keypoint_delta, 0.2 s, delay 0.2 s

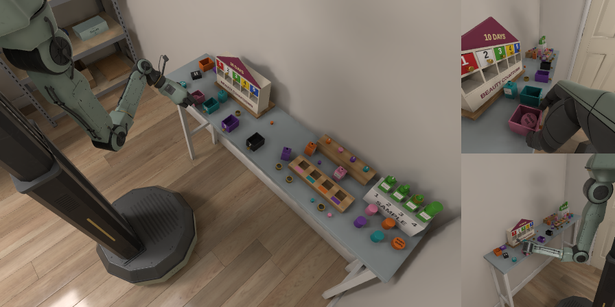R -206 974 961, 41 84 36, 65 0 -76, 27, tips 19 23 149, 19 86 150, 8 53 84, -14 48 75. Base. Camera 1008, -2 83 55, 100 2 0

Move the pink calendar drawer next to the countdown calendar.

R503480503513497490494497513t501517497i502485497m500500493r500501495 B500500500
